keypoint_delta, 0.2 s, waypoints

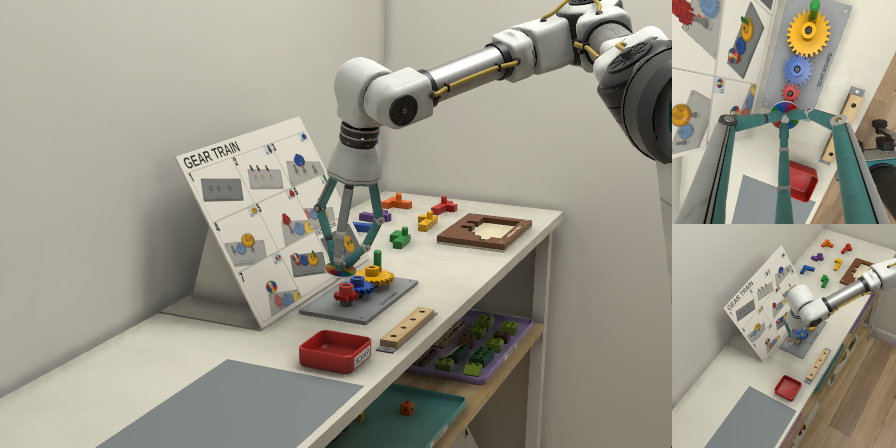R 10 514 1655, -12 98 16, 76 20 -62, 9, tips 0 -9 199, 11 6 199, -10 6 200. Base. Camera 611, 0 26 96, 100 0 0

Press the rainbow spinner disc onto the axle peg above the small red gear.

R519516526500499495488497509t500507498i489494495m511494496 B500500500
